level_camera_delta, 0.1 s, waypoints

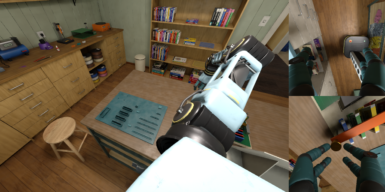R 387 501 587, -4 100 7, -81 0 -59, 28, tips 19 -22 131, 19 22 131, -19 22 131, -19 -22 131. L -409 430 -232, 0 100 0, 58 0 82, 112, tips 19 66 131, 19 -66 131, -19 -66 131, -19 66 131. Base. Head -55 44. Camera 660, 0 70 72, 100 0 0

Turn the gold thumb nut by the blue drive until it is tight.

R494499491499429501500t500500500i500501500m500500499r500500500 L499500500500500500500 B499500501 E502500
